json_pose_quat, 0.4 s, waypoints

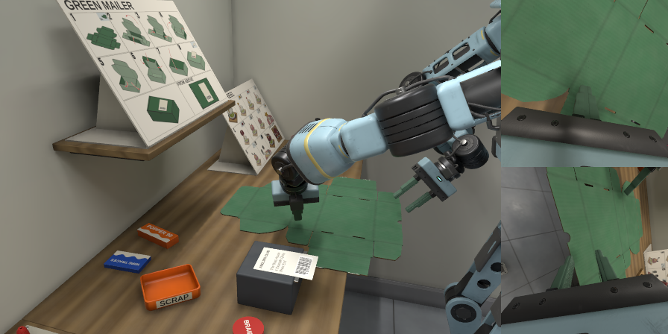R 262 -58 795, 69 20 -69, 71 -3 70, 40. L 529 84 786, 0 -43 -91, -96 -25 12, 0. Base. Camera 363 966 1286, 29 -88 -38, -95 -31 -2
{"right": {"position": [0.262, -0.058, 0.795], "rotation": [0.198, 0.633, 0.667, 0.341], "gripper": 0.040}, "left": {"position": [0.529, 0.084, 0.786], "rotation": [0.176, 0.781, -0.586, 0.129], "gripper": 0.000}, "base": [0.000, 0.000, 0.000]}

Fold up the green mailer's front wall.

{"right": {"position": [0.279, -0.051, 0.752], "rotation": [0.199, 0.627, 0.672, 0.340]}, "left": {"position": [0.532, 0.078, 0.768], "rotation": [0.188, 0.745, -0.629, 0.118]}}
